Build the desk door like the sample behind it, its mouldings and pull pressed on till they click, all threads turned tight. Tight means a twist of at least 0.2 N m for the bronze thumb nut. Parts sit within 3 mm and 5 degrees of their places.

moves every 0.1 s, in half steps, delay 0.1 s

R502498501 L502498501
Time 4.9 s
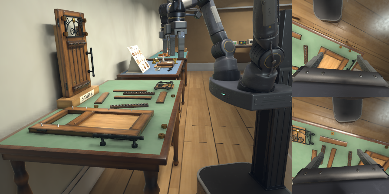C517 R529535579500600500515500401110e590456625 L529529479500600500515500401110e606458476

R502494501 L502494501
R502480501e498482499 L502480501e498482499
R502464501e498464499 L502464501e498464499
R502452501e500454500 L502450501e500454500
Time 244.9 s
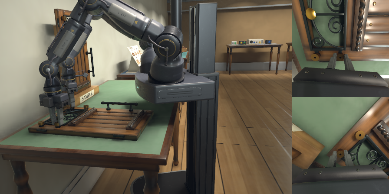C517 R399594539500600500546500411023e437472567 L404594475500600500590500457024e450472486

R502498501500606500500 L500498500500606500500
R502498501502606501500 L500498500500606500500
R502498501502604501500 L500498500502604501500
R502498501502604501500 L499498502502604501500
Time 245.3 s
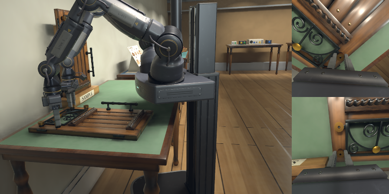C517 R399594539500600500470500405023e440471559 L404594475501600500533499406024e451472477

R502498501502604501500 L499498502500604500500
R502498501502606501500 L501498502500606500500
R502498501502606501500 L501498502502606501500
R502498501500602500500 L501498502502604501500
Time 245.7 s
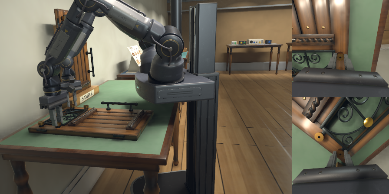C517 R399594539500600500411500455023e444471550 L404594475501600499456500410023e451473469

R502498501500606500500 L501498502502606501500
R502498501500606500500 L501498502502606501500
R502498501502606501500 L501498502500606500500
R502498501502604501500 L501498502500604500500
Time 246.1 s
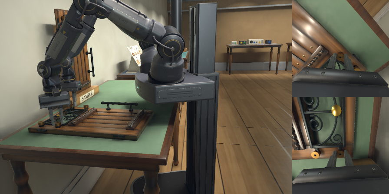C517 R399594539500600500405500531023e448473542 L404594475500600500405500467023e452475461

R502498501500606500500 L501498502500606500500
R502498501500606500500 L501498502500606500500
R502498501500582500500 L501496502500582500500
R502498501500538500500 L501496502500538500500
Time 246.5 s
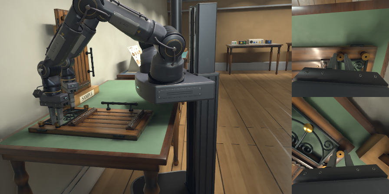C517 R399594539500600500455500589023e452477534 L404594475500600499410500544023e454478454

hold
hold
R502498501500498500511 L501496502500500500511
hold
hold
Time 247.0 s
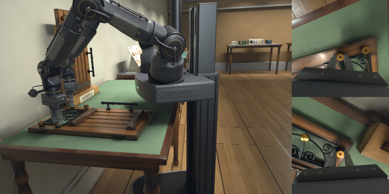C517 R399594539500600500471500596023e453478532 L404594475500600499419500559023e454479452

hold
hold
hold
R501498502500492500500 L502500501500492500500
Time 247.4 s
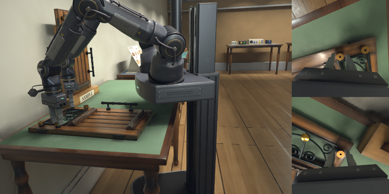C517 R399594538500600500470500595034e453478532 L404594475500600500419500559034e454479452

R501498502500456500500 L502500501500456500500
R501498502500418500500 L502500501500418500500
R501498502500400500500 L501498502500400500500e493484536
R501500502500396500500 L501496502500396500500
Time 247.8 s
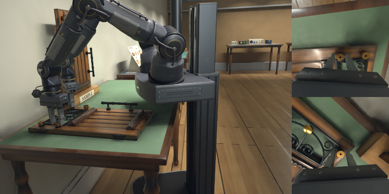C517 R399594539500600500442500581034e451476535 L404594475500600500405500530034e453478455

R501500502500394500500 L502496501500392500500
R502498501498396499500 L502498501500394500500
R502498501498396499500 L502498501500396500500
R501498502500392500500 L502498501500394500500
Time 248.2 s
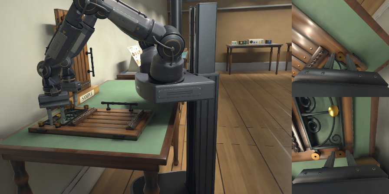C517 R399594539500600500402500518034e447473543 L404594475500600500411500455034e452474463

R502498501500396500500 L502498501500396500500
R502498501500394500500 L504500501500394500500
R502498501500394500500 L503500503500394500500
R502500501500394500500 L501498502500394500500
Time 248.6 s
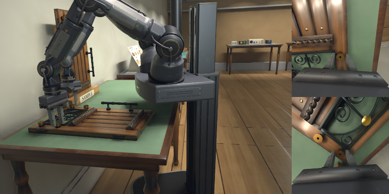C517 R399594539500600500418500443034e444471551 L404594475500600500469500405034e451473470

R502498501498394499500 L502498501500394500500
R501498502498394499500 L502498501500394500500
R501498502500394500500 L502498501500394500500
R502500501500394500500 L502498501500394500500
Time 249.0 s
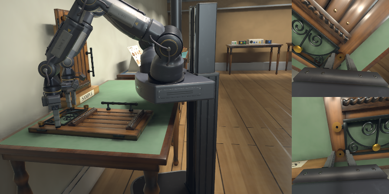C517 R399594539500600500483500401034e440471560 L404594475500600500545500411034e451472479

R502500499500394500500 L502498501500396500500
R502498501500394500500 L502498501500394500500
R502498501500394500500 L502500501500394500500
R502498501500404500500 L502498501500404500500
